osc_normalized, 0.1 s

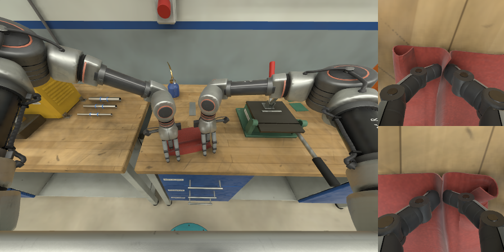R 499 -76 18, 1 0 -100, -98 -21 -1, 0, tips 0 -9 145, 23 78 145, 0 8 146, -23 84 143. L 463 85 19, 0 0 -100, 98 20 0, 0, tips 0 11 146, 23 -77 145, 0 -6 147, -23 -82 144. Base. Head 0 48. Camera 127 0 521, 67 0 -74, 0 -100 0

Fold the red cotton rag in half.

[0.000, -0.006, 0.050, 0.000, 0.000, 0.000, 1.00, 0.000, 0.000, 0.000, 0.000, 0.000, 0.000, 0.000, 0.000, 0.000, 0.000, 0.000, 0.000, 0.000, 0.000, 0.044, 0.000, 0.000, 0.000, 0.99, 0.000, 0.000, 0.000, 0.000, 0.000, 0.000, 0.000, 0.000, 0.000, 0.000, 0.013, 0.003, 0.000, 0.000, 0.000, 0.000, 0.000]
